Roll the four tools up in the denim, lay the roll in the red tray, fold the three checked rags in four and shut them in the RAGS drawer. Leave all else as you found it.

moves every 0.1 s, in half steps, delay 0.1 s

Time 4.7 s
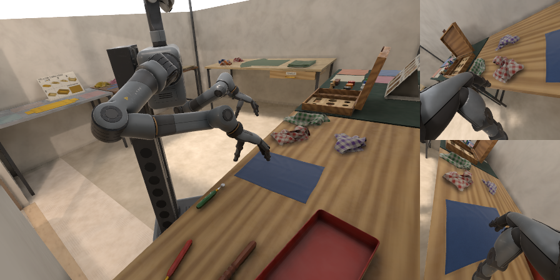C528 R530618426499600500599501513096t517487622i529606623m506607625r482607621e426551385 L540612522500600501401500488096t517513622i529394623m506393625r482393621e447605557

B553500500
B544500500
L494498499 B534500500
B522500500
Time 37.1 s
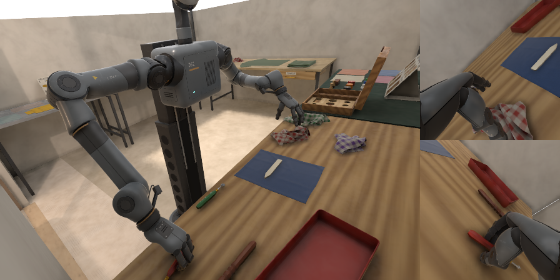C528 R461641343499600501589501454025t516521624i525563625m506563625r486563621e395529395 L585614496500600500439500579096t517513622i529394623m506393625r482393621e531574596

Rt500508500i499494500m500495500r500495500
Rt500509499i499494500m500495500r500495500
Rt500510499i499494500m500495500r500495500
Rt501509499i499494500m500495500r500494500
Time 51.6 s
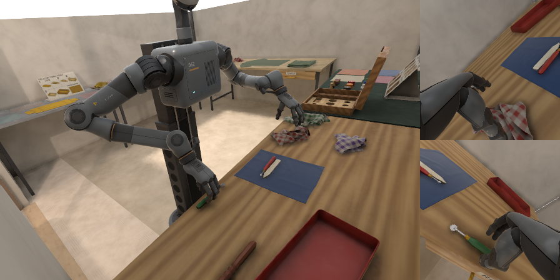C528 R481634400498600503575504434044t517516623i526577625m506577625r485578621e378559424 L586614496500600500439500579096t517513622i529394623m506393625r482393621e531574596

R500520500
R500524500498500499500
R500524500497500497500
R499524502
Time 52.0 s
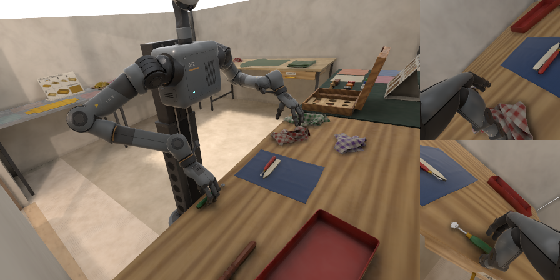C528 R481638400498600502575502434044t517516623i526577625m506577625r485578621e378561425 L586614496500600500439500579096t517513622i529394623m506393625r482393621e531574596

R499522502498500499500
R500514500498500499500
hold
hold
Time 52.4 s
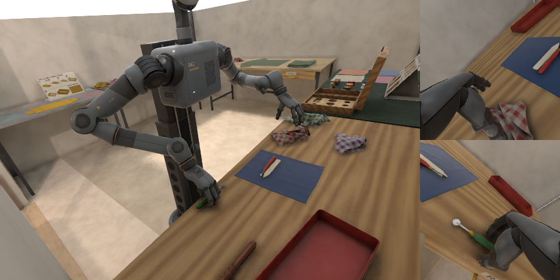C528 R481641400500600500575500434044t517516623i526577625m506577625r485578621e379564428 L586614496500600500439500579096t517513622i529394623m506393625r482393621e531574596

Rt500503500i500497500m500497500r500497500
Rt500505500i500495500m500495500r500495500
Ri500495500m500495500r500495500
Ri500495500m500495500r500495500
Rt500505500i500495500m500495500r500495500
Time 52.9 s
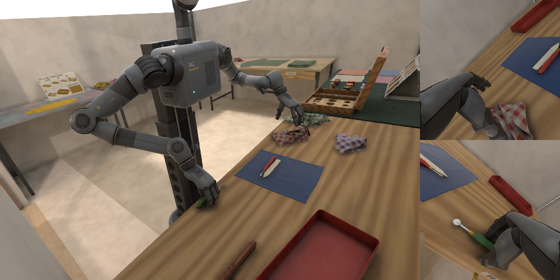C528 R481641400500600500575500434037t516518624i526572625m506572625r485573621e379564428 L585614496500600500439500579096t517513622i529394623m506393625r482393621e531574596

Ri500495500m500495500r500495500
Rt500505500i500495500m500495500r500495500
Rt501506500i500495500m500495500r500495500
Ri499495500m500495500r500495500
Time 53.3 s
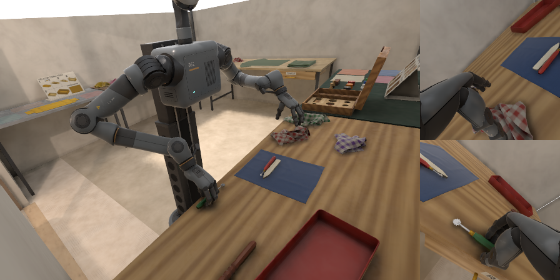C528 R481641400500600500575501434030t516520624i525567625m506567625r486567621e379564428 L585614496500600500439500579096t517513622i529394623m506393625r482393621e531574596

Rt501507500i499495500m500495500r500495500
Rt500507500i499494500m500494500r500495500
Rt500508500i499494500m500494500r500495500
Rt500508500i499494500m500494500r500495500
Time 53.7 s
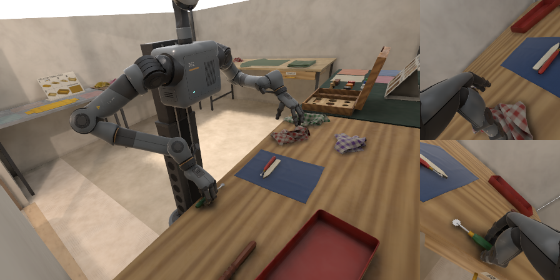C528 R481641400500600500575501434020t517524624i525561625m506560625r486561621e379564428 L585614496500600500439500579096t517513622i529394623m506393625r482393621e531574596

Rt500509499i499494499m500494499r500495500
Rt501508498i500497499m500499499r501493500
Rt502514496i500495498m500498498
Rt502520494i499492496m500497497r500497499
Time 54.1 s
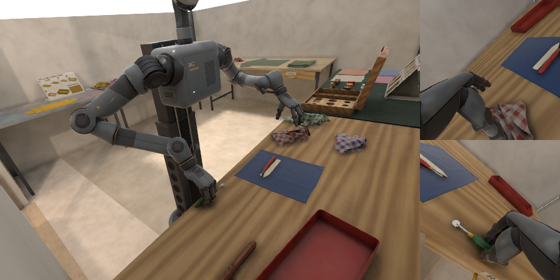C528 R481641400500600500575501434014t516526625i524557625m506556625r487554622e379564428 L586614496500600500439500579096t517513622i529394623m506393625r482393621e531574596

Rt502521494i499491496m500496498r500496498
Ri499490496
Rr500497499
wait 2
R501496498
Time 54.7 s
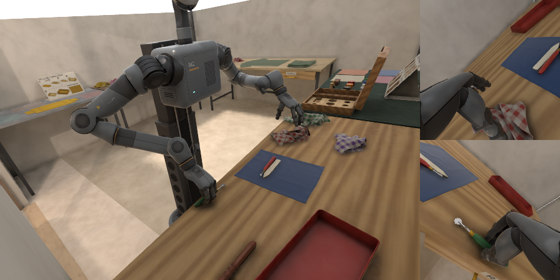C528 R481641400500600500575500434013t517527624i524557625m506556624r487554622e379564428 L585614496500600500439500579096t517513622i529394623m506393625r482393621e531574596

R504486498
R508474499
R516468500
R523472501
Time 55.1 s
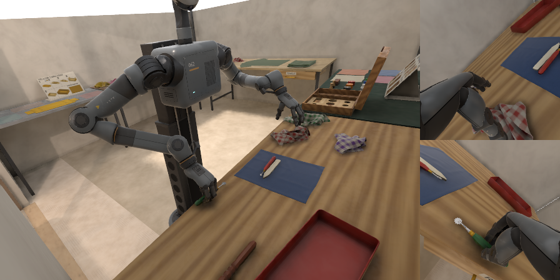C528 R482639400500600500575500434013t517528624i524557625m506556624r487554622e378563427 L586614496500600500439500579096t517513622i529394623m506393625r482393621e531574596

R530480502
R546486507
R564490514500498500500t501519495r500496498
R578492522
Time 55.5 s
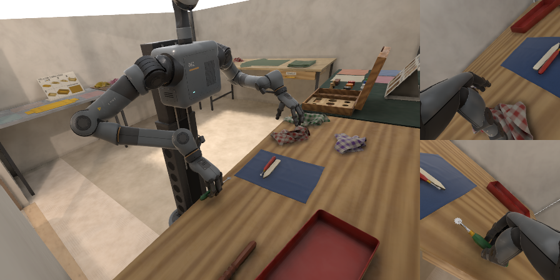C528 R489633401500600500575500434013t517528624i524557625m506556624r487554622e382566423 L585614496500600500439500579096t517513622i529394623m506393625r482393621e531574596

R590492526e577568471
R598494530
R599494531501498498500
R595496533
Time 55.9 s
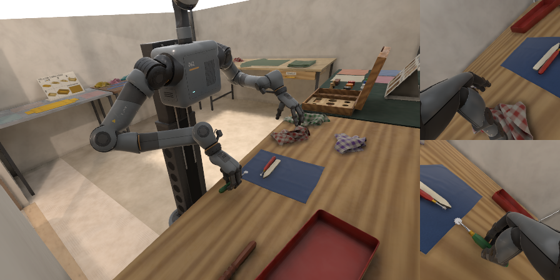C528 R505631405500600500576500435013t517528624i524557625m506556624r487553621e399581417 L585614496500600500439500579096t517513622i529394623m506393625r482393621e531574596

R588498535
R578502537
R571502537
R566504537
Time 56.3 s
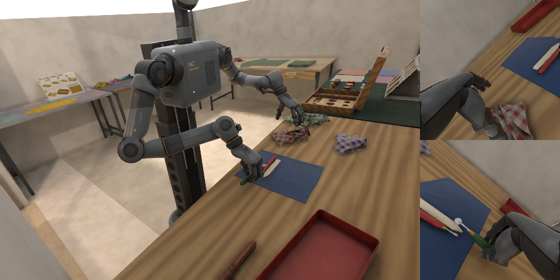C528 R527630413500600500576500435013t517528624i524557625m506556624r487554621e419593417 L586614496500600500439500579096t517513622i529394623m506393625r482393621e531574596

R564508536e570518507
R561510536e567514507
R560510537
R557512541
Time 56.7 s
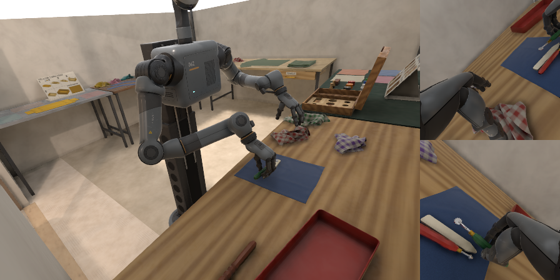C528 R541631421500600500576500436013t517528624i524557625m506556624r487554621e435597419 L586614496500600500439500579096t517513622i529394623m506393625r482393621e531574596

R553514539t500519495m500497499
R543514533
R530510523
R514506512
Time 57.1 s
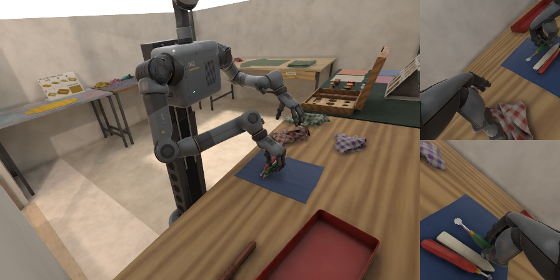C528 R553634430500600500576500436013t516528624i524557625m506556625r487554621e447599423 L586614496500600500439500579096t517513622i529394623m506393625r482393621e531574596

hold
hold
hold
R500502500
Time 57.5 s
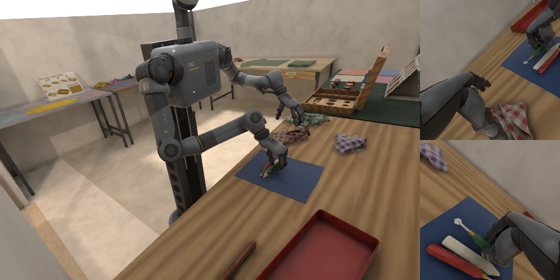C528 R554634431500600500576500436013t516528624i524557625m506556625r487554621e449600424 L586614496500600500439500579096t517513622i529394623m506393625r482393621e531574596

R500504500502498501500
R502506501505496504500
R503510500505494507500
R504514498507492511500
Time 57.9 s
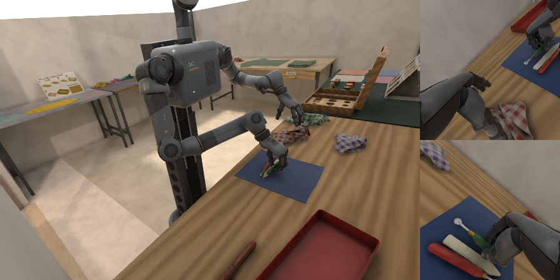C528 R555635431498600502578503437013t516528624i524557625m506556625r487554621e449599424 L586614496500600500439500579096t517513622i529394623m506393625r482393621e531574596

R504518498508490512500
R503518500509488511500
R503516500509490511500
R501510498506494508500
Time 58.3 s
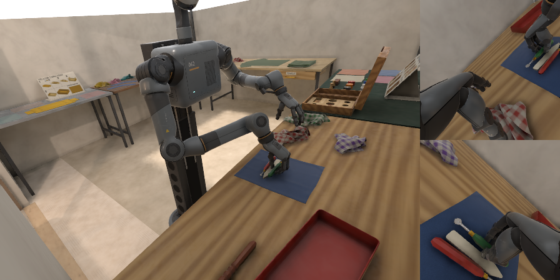C528 R555639431489599508582513444013t516528624i524557625m506556625r487554621e452599423 L586614496500600500439500579096t517513622i529394623m506393625r482393621e531574596

R500506500503496505500
R500504500
hold
hold
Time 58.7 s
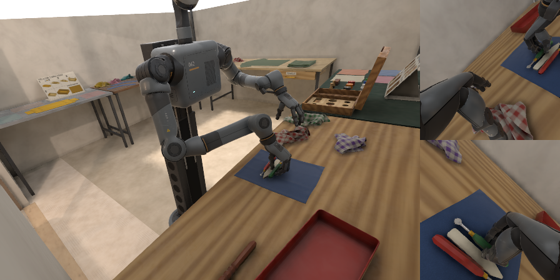C528 R555639431486599510582517446013t516528624i524557625m506556625r487554621e453598422 L586614496500600500439500579096t517513622i529394623m506393625r482393621e531574596

Rt500514496i499493497m500498499r500497498
Rt500505499i500498499m500499500r500499500
Rt500499500i500501500m500501500r500501500
Rt500499500i500501500m500501500r500501500
Rt500498500i500502500m500502500r500502500
Rt500498500i500502500m500503500r500503500
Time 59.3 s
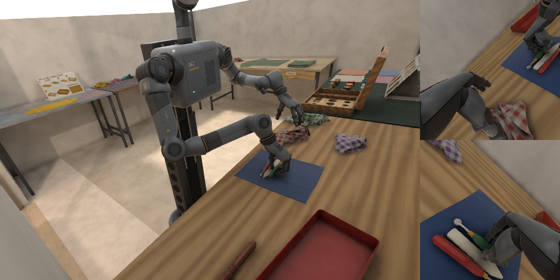C528 R555639431486599510582517446016t516525624i525559625m506557625r487555621e453598422 L586614496500600500439500579096t517513622i529394623m506393625r482393621e531574596

Rt500495500i501507500m500507500r499507500
Rt500493499i501511500m500512500r499514500
Rt500497499
Rt500501500r499508500
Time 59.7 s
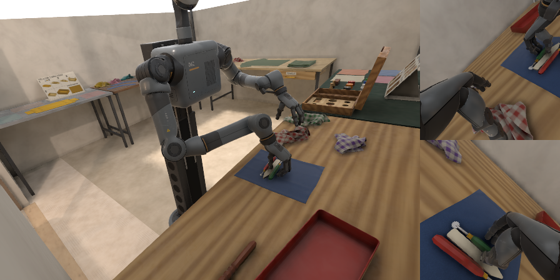C528 R555639431486599510582517446031t516520624i525568625m506567625r486566622e453598422 L586614496500600500439500579096t517513622i529394623m506393625r482393621e531574596

hold
Rt500502500
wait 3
R500494500t500498500i500502500m500503500r500502499
R500486500t500494500i501506500m500506500r499506499
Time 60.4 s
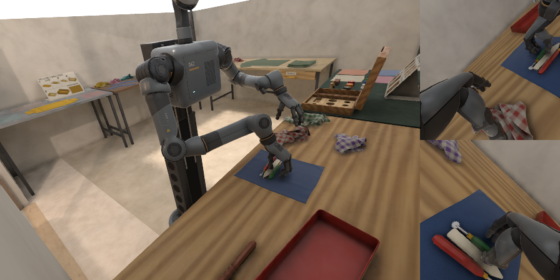C528 R555639431486599510582517446032t517522624i526571625m506571625r485571621e453598422 L586614496500600500439500579096t517513622i529394623m506393625r482393621e531574596

R498476499498500499500m500506500e502496491
R497470497497502497500e501496490
R497470495498502496500
R496478492498502496500
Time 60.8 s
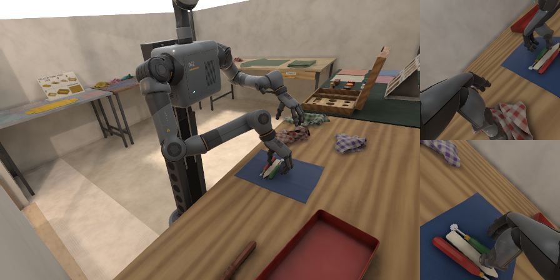C528 R555634431487599509582516445043t516517624i526576625m506577625r485577621e453598421 L586614496500600500439500579096t517513622i529394623m506393625r482393621e531574596

R493486484497502497500
R488490474497502497500
R479494456497504497500
R471496441498504496500
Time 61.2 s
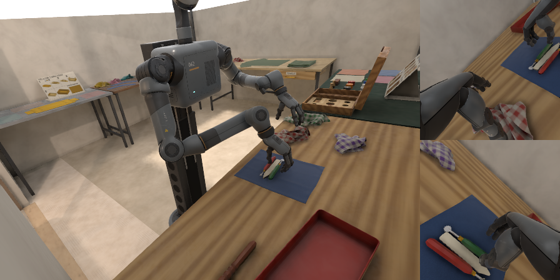C528 R554630428489599507582513444044t516517624i526577625m506577625r485577621e451597419 L586614496500600500439500579096t517513622i529394623m506393625r482393621e531574596

R463494427498504496500
R456496416497504497500
R452496408497504497500e442480469
R451498403497504497500e441476468
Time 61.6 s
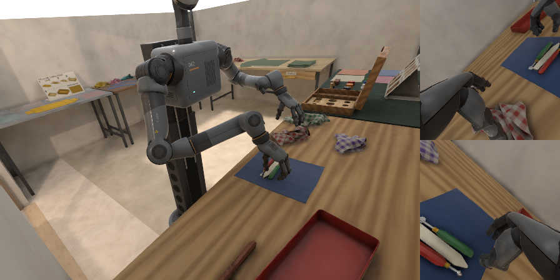C528 R546629412492600506580509441044t516517624i526577625m506577625r485577621e441596415 L586614496500600500439500579096t517513622i529394623m506393625r482393621e531574596

R449498402497504497500
R448500404498504499500
R450500411497504497500
R453500416497504497500
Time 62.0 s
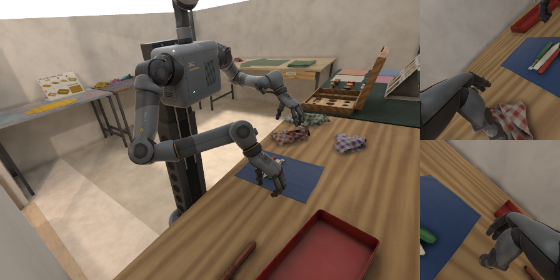C528 R535628391494600504579507439044t516517624i526577625m506577625r485577621e429590409 L586614496500600500439500579096t517513622i529394623m506393625r482393621e531574596

R457502424498504499500
R461502431498504499500
R462504434497504497500
R462506437497504497500
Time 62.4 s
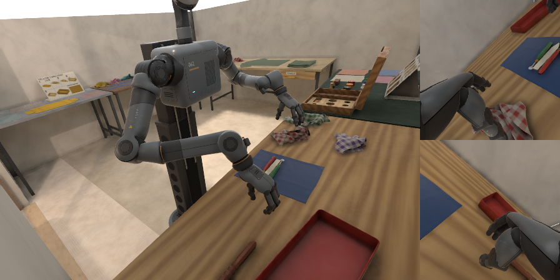C528 R526628374496600503577505437044t516517624i526577625m506577625r485577621e420586407 L586614496500600500439500579096t517513622i529394623m506393625r482393621e531574596

R462508439498504499500
R463510438498504499500e476478491
R463510438497504497500
R462512439
